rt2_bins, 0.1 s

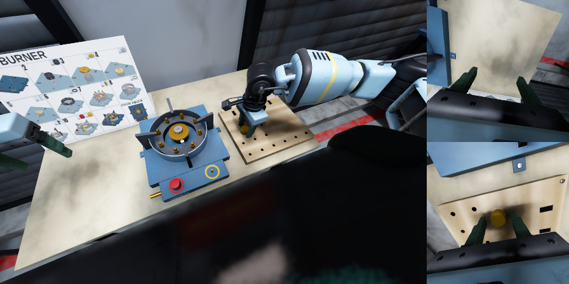R 446 -262 20, 0 0 -100, 100 -1 0, 52. L 479 303 137, 0 0 -100, 1 100 0, 87. Base. Head -22 58. Camera 185 -26 453, 49 -20 -85, -37 -93 0

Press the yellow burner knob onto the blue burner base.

0 128 128 128 128 128 128 135 128 128 128 128 128 128 54 128 128 128 128 128
